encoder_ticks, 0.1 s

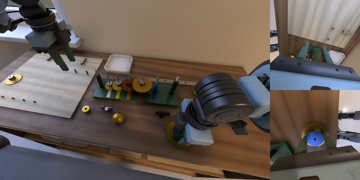R joints 129 37 -97 135 90 -84 4, 354 -121 819, 0 1 -100, -100 -5 0, 53. L joints 137 57 -88 107 101 -101 -37, 495 302 942, 0 -1 -100, 100 4 0, 42. Torso joints 302. Base. Head 9 52. Camera 220 12 1195, 60 10 -79, 16 -99 0
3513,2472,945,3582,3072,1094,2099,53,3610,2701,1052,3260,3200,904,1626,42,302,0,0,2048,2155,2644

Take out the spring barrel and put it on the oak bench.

3513,2472,946,3583,3072,1093,2100,66,3611,2701,1052,3260,3200,904,1626,42,302,0,0,2048,2153,2644
